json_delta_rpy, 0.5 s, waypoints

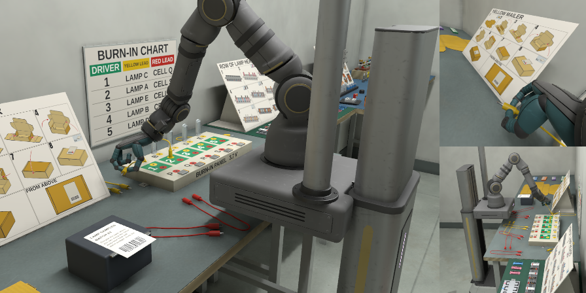R 446 175 75, -15 42 -90, 91 41 4, 2, tips 15 28 90, 16 47 91, 5 37 53. Base. Camera -308 905 499, 51 -80 -32, -84 -54 2

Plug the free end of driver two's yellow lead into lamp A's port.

{"arm": {"position": {"x": 27.1, "y": -40.8, "z": 78.2}, "rotation": {"roll": -18.3, "pitch": -8.0, "yaw": 13.0}, "grip": 0.00, "thumb": {"thumb_x": 1.3, "thumb_y": 11.1, "thumb_z": -5.2}, "index": {"index_x": 2.3, "index_y": -10.0, "index_z": -6.0}, "middle": {"middle_x": 0.0, "middle_y": 0.0, "middle_z": -0.1}}, "base": {"forward": 0.2, "left": 0.1, "turn_left": 0.0}}
